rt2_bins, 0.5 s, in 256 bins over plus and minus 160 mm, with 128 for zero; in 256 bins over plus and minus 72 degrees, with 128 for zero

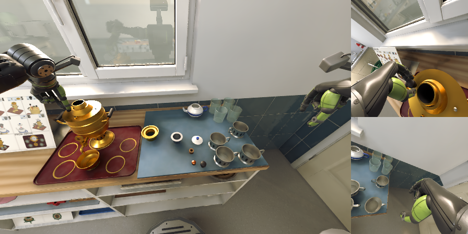R 341 -441 303, -1 -1 -100, 88 -48 0, 38, tips 15 10 124, 15 84 125, 6 43 74, -10 40 66, -22 39 60. L 551 407 245, 0 0 -100, -61 -79 0, 23, tips 15 -28 125, 24 -66 126, 6 -66 126, -10 -40 66, -21 -39 59. Base. Head -6 42. Camera 104 -9 545, 74 -7 -67, -10 -100 0

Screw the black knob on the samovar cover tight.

0 128 128 128 128 128 128 154 128 128 128 128 128 128 128 128 128 128 128 128 128 128 128 128 128 127 128 128 101 243 129 122 125 127 130 127 128 130 126 128 128 126 128 127 126 128 128 128 128 128
